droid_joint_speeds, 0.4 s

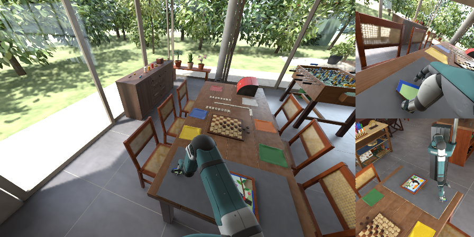R joints -22 68 100 -29 27, 581 244 795, 1 30 -96, 100 2 2, 39, tips 15 9 125, 15 84 126, 6 43 74. Torso joints 749. Base. Camera 27 183 1715, 79 9 -61, 11 -99 0

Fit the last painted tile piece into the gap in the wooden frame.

[-0.01, -0.14, 0.02, 0.21, -0.79, 0.58, 0.000, 0.000, 0.000, 0.000, 0.000, 0.000, 0.000, 0.000, 0.000, 0.000, 0.000, 0.000, 0.000]
